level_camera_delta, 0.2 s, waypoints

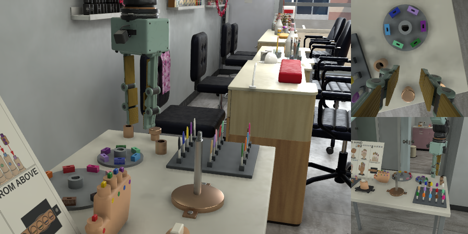R -83 286 987, 0 100 0, -79 0 62, 44. Camera 1215, 0 28 96, 100 -2 0

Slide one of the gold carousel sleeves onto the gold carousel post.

R515498488
